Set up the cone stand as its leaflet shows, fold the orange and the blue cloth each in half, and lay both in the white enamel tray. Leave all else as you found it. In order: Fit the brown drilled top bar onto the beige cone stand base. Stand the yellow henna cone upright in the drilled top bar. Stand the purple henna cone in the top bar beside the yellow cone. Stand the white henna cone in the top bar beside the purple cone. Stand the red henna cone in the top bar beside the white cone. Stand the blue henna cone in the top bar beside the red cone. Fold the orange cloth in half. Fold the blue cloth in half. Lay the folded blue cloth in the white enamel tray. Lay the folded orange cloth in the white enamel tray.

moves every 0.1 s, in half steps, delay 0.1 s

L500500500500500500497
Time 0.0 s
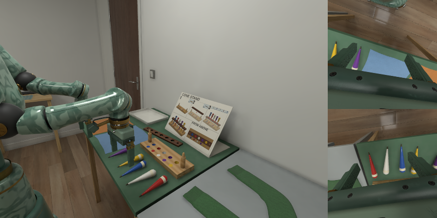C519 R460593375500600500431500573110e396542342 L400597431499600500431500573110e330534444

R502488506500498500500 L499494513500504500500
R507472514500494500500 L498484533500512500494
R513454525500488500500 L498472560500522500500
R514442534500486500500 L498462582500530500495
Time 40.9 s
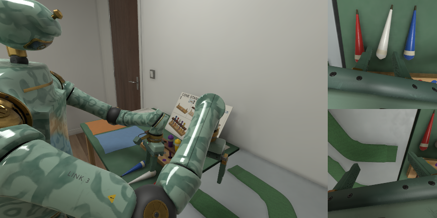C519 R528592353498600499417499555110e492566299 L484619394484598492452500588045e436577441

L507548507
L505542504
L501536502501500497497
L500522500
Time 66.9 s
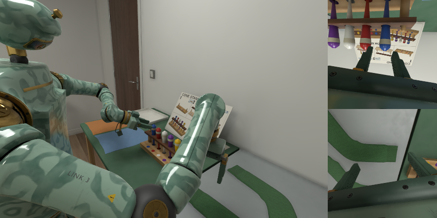C519 R528592353498600499416499555110e492566299 L481591448580546538466483592043e402552489

L511478512505528525500
L511478512506528527500
L511476512508528526500
L511478512507528524503
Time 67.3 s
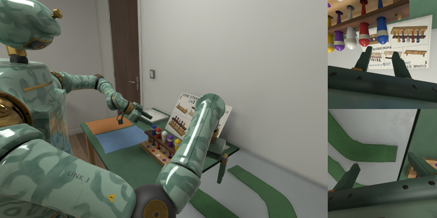C519 R528592353498600499416499555110e492566299 L483587451577559524490474596046e397540493

L509480513505528525500
L509482513506530527500
L508486512508530526500
L508492512507528524500e508468497
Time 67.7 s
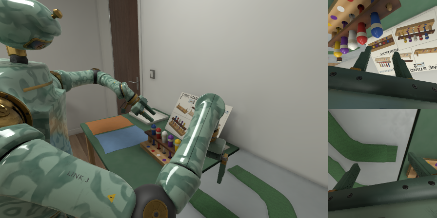C519 R528592353498600499416499555110e492566299 L486582453568572512515470594049e394532494

L508498512507528524500
L507502514508528526500
L507506514508528526500
L505510514507528524500
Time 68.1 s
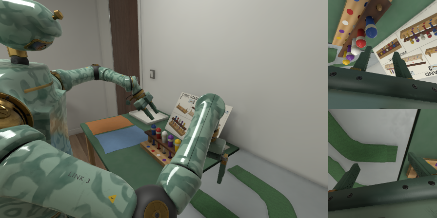C519 R528592353498600499417499555110e492566299 L488582456556583503540471587049e397526493

L505512514505530525500
L506512515506530527500
L507512514508528526500
L506512515508528526500
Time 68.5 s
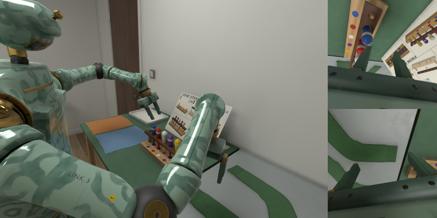C519 R528592353498600499417499555110e492566299 L489584459539592496562477575049e403525491

L504512517508528526500
L506510515507528524500
L506510515507528524500
L505510518507528524500
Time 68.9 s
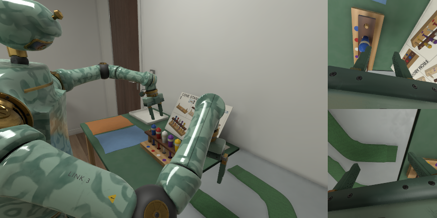C519 R528592353498600499416499555110e492566299 L491587462520598495580487559049e411524487

L505510518507526524500
L506508515508522522500
L504506509506518515500
L502502506502512511500
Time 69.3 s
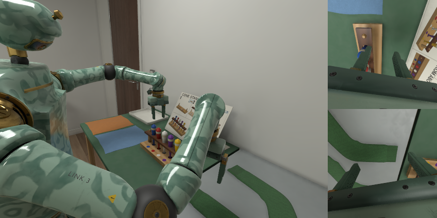C519 R528592353498600498416499555110e492566299 L492589466502600497591500542049e421525481

hold
hold
hold
hold
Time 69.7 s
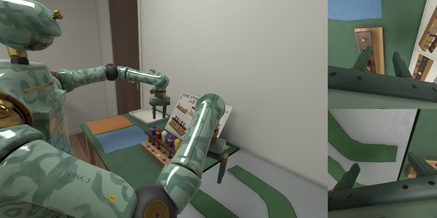C519 R528592353498600499417499555110e492566299 L492589467497600498593504537049e423525479

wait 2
R500500500499498498500
R506500501498492494500
R510502500498486489500
R514502503495482486500
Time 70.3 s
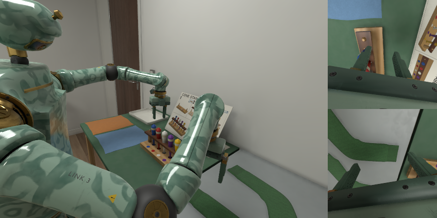C519 R529592354500600498414502552110e492566299 L492589467497600498593503537049e423525479

R518502505495476482500
R523502506492470478500
R526500509490464475500e497502502
R530496516488460469500e497502502
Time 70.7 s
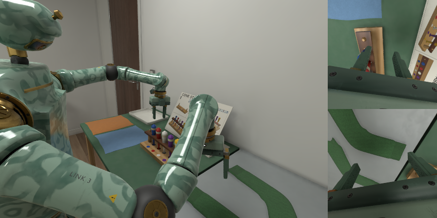C519 R533593355515599494407516534110e491567300 L492589467497600498593503537049e423525479

R533492523488454465500e498506504
R533490531487448463500e496510505
R533482538484444460500e495510506
R531474549482440456500e495510506
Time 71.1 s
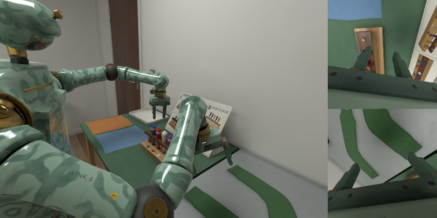C519 R541592360541591495409541497110e491568301 L492589467497600498593503537049e423525479

R525466561482436452500e496510508
R518458572479434449500e495512506
R507450585479430444500e493512507
R491442596478426440500e493514507
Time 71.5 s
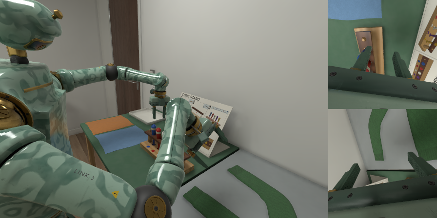C519 R546584374569571510441564451110e490570303 L492589467497600498593503537049e423525479

R476432606477426435500e492514510
R467424610478430433500e495510513
R465414609479434427500
R469402604481442423500
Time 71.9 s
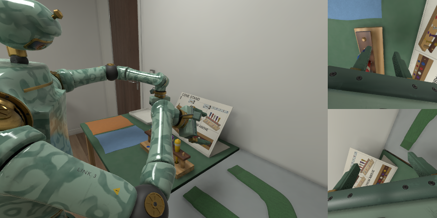C519 R541570397582539542507565425110e489572306 L492589467497600498593503537049e423525479

R475392597483450419500
R480386594483456415500
R476388589482462413500e508480533
R462394587480464412500e506480537
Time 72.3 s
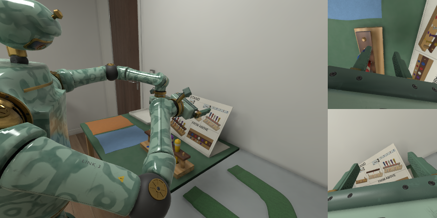C519 R536547418573500568565531431110e490569311 L492589467497600498593503537049e423525479

R446404583481464409500e505478535
R433418580479466405500e507474534
R421436576479468405500e507472534
R412456570476466405500e505470535
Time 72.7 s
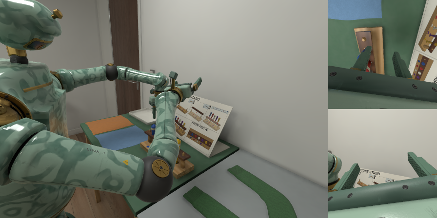C519 R524529436543472586581470450110e492564319 L492589467497600498593503537049e423525479

R408476563476466405500
R406494555479466405500
R408516546476466405500
R416534536475466408500
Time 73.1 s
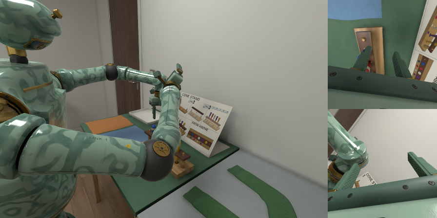C519 R505526449499474596549416478110e492558326 L492589467497600498593503537049e423525479

R425548525477464409500
R434562514476464412500
R448572502476462415500
R463578492473462419500
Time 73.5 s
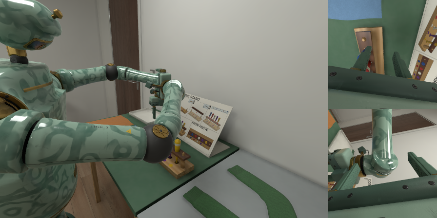C519 R489537454465504594488401500110e492551333 L492589467497600498593503537049e423525479

R475578481473460422500
R490578471471460426500e494466526
R504576463471460430500e492472527
R517570457471462437500e493470525
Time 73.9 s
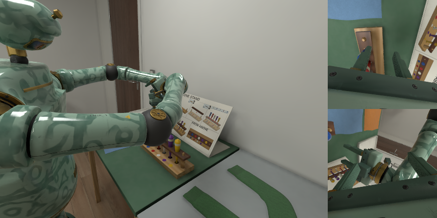C519 R486554449453545576436424506110e491544339 L492589467497600498593503537049e423525479

R525562451471462440500e491470523
R531552447470462445500e490470524
R538542445469464451500e489472522
R543534446469466455500e488474521
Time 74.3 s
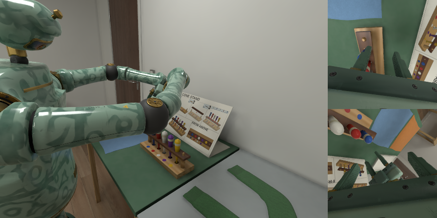C519 R492566439461577550410457496110e490538343 L492589467497600498593503537049e423525479

R543524446472468459500e491474518
R543516446472472463500e492478517
R543508449473474468500e491482516
R540504456474476472500e489484515
